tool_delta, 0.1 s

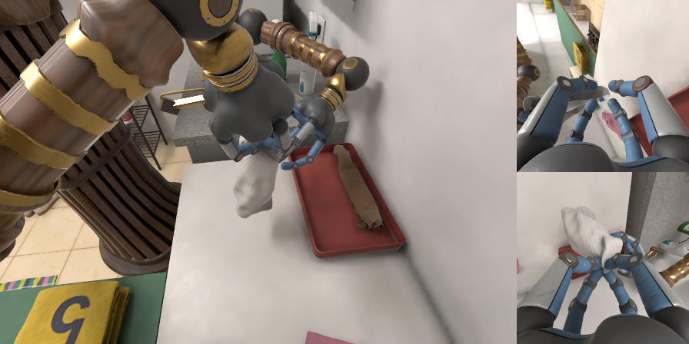R -2 287 347, 18 90 40, 68 -41 62, 9, tips 0 -15 175, 15 1 174, -1 14 174, -10 -1 173. L 31 433 450, -69 50 -52, -8 67 74, 36, tips 0 28 179, 28 0 178, 0 -28 178, -28 0 179. Base. Camera 1419, -4 74 68, 100 5 0

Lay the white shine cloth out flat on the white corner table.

R500500500500500500491t500512493i481499488m500481488r515502490 L496503506499501493499t500500500i500500500m500500500r500500499 B500500500
